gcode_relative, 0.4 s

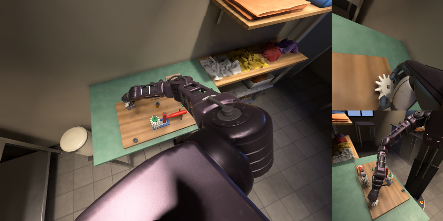R 572 -113 36, 0 -1 -100, 93 36 0, 24, tips 13 14 90, 13 65 91, 5 37 58, -9 34 52, -18 33 47. Base. Head -39 62. Camera 102 -43 712, 37 -30 -88, -64 -77 0

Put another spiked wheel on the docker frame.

G91 G1 X-66.6 Y-15.2 Z53.5 A-0.1 B0.0 C24.9 S21.8
